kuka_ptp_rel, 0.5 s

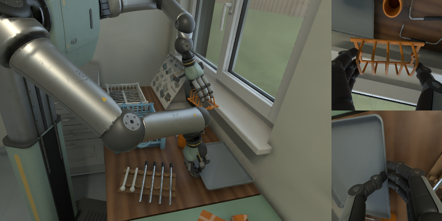R joints 51 10 -74 66 -60 -43 -78, 570 18 53, 24 10 -97, -89 -37 -26, 0, tips 0 -7 143, 23 7 146, 0 7 146, -23 7 146. L joints 102 54 -114 121 -68 -26 93, 540 279 280, 42 8 -90, -46 88 -13, 111, tips 0 67 146, 23 -63 147, 0 -62 147, -23 -63 147. Torso joints 877. Base. Camera 487 -660 689, -9 87 -49, 99 15 8

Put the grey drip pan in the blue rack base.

R: PTP_REL {A1 -1.45, A2 9.30, A3 3.52, A4 17.53, A5 -7.06, A6 1.37, A7 4.63}
R: GRIP(0.4)
L: PTP_REL {A1 0.08, A2 -0.06, A3 0.04, A4 0.12, A5 -0.16, A6 0.01, A7 0.20}
L: GRIP(96.4)
